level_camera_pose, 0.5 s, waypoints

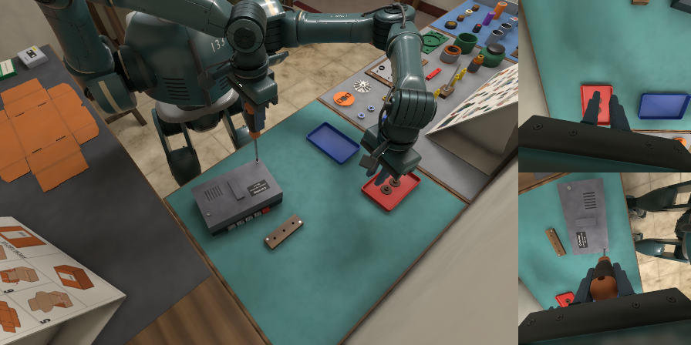R -35 460 454, -1 100 -1, -58 0 82, 31. L 239 566 365, 0 100 0, -47 0 88, 18. Base. Camera 676, -4 83 56, 100 5 0
R491615363499600499442500582031 L560641341500600500453500588018 B500500500

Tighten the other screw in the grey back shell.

R491614364500600499401500514001
